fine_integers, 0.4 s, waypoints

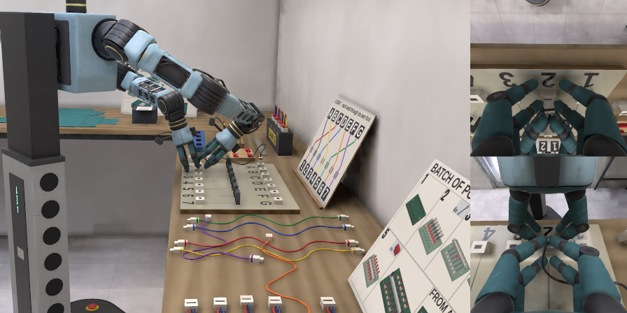R 382 -222 54, -55 45 -71, 63 78 0, 1, tips 19 -9 131, 19 8 129, -19 9 131, -19 -9 131. L 351 -197 39, 25 -20 -95, 63 78 0, 30, tips 18 23 131, 19 -23 131, -19 -17 130, -19 16 129. Base. Camera -784 -1591 509, 67 70 -24, 73 -69 3
38231,-22181,5373,-7950,-22440,-3294,91,1881,-868,13108,1857,843,12943,-1857,899,13064,-1857,-928,13080,35091,-19668,3871,9391,26702,-1563,2956,1835,2279,13075,1857,-2297,13069,-1857,-1687,12998,-1857,1636,12931,0,0,0

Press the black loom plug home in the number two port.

38135,-22258,5012,-7974,-22484,-3218,139,1881,-810,13108,1857,857,13075,-1857,913,13074,-1857,-939,13088,35111,-19709,3836,9393,26694,-1551,2983,1833,2262,13071,1857,-2335,13077,-1857,-2287,13098,-1857,2318,13073,-2,0,0
